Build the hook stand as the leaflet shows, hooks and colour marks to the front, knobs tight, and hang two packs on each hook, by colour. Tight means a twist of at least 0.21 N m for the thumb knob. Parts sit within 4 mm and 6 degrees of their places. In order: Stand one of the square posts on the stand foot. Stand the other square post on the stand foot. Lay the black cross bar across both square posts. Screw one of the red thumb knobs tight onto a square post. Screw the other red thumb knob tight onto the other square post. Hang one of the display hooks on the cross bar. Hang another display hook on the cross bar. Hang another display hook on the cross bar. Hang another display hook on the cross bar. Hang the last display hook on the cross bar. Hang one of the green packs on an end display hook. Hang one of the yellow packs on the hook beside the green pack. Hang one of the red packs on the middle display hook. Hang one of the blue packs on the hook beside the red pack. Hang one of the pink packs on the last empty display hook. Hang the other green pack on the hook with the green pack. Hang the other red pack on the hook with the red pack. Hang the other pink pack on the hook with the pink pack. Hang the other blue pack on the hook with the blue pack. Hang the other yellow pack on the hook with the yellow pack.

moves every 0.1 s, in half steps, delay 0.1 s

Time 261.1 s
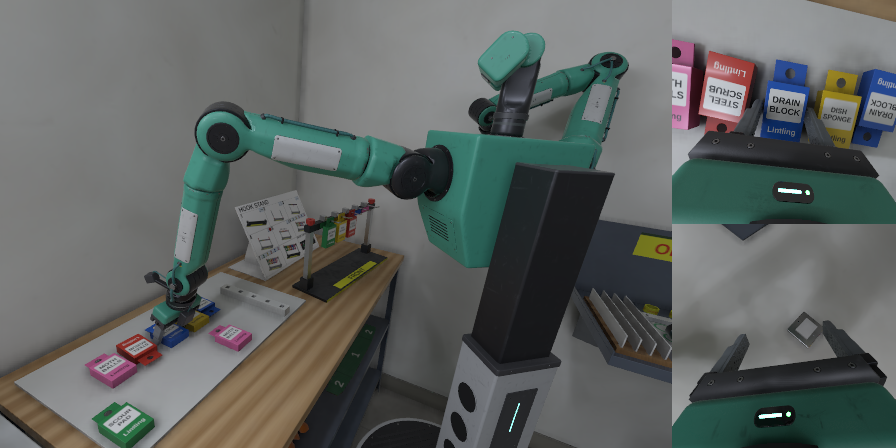C518 R656514543569557544433574508110e705447520 L401647429464592515541501591059e449508410

L501496497500500500497
hold
L502496499500500500497
hold
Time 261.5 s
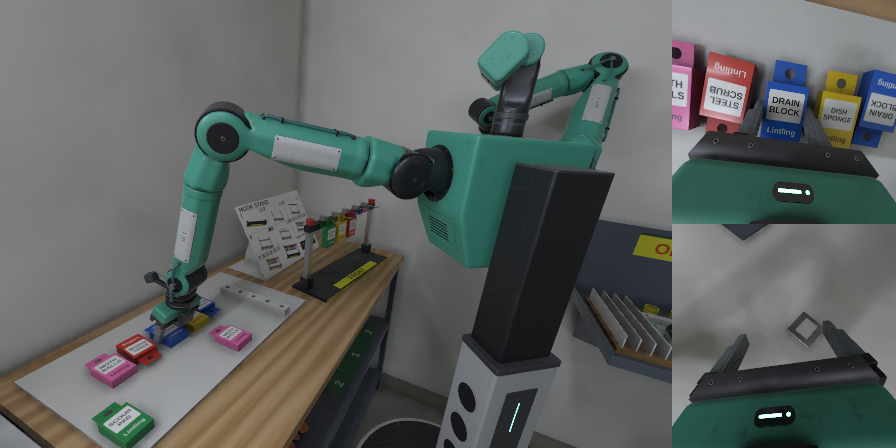C518 R656514543569557544433574508110e705447520 L401647429465592515541501591056e449508410

L504490498
L502472499
L508452507502500504500
L521436523507500510500
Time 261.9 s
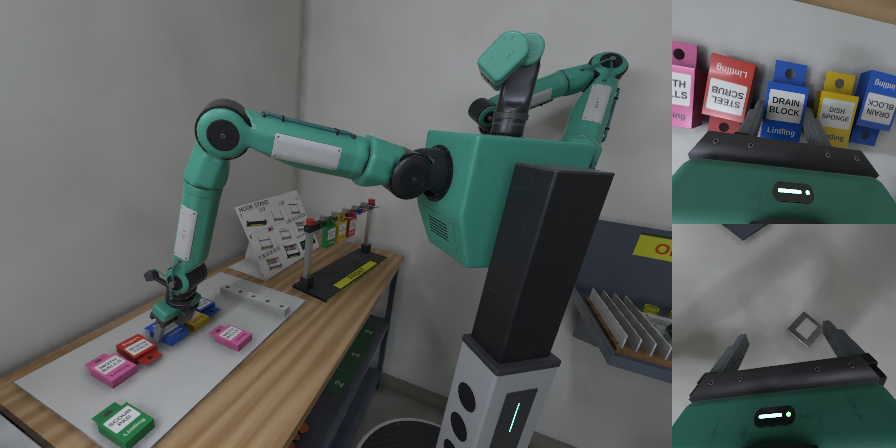C518 R656514543569557544433574508110e705447520 L400644429464592515541501591055e450503410

L536434542511502517500
L553442562515504524500
L567456571516504530500
L575462574518502531500
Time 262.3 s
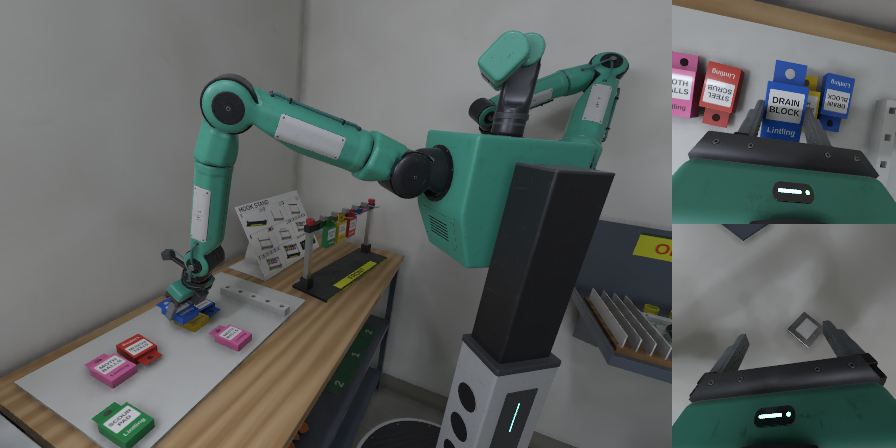C518 R656514543569557544433574508110e705447520 L409631440451584523542499591055e452493413

L579466569518502531500
L585472564519504531500
L590476559518504531500
L592480555518504529500
